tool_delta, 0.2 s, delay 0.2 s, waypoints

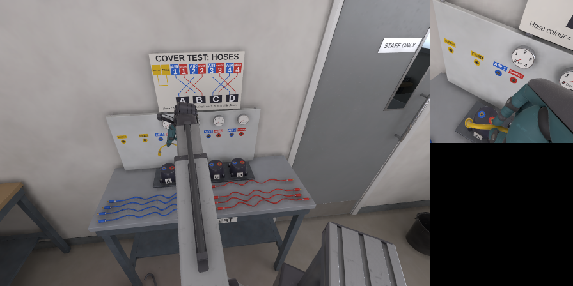R -213 516 725, -34 92 -21, -18 15 97, 0, tips 17 41 121, 21 57 121, 6 36 86, -8 31 78, -18 32 70. Base. Head -64 35. Camera 1696, 0 58 82, 100 0 0

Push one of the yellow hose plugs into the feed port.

R534510551496503497500t500508497i500490496m500500500r500499499l501500500 B500500501
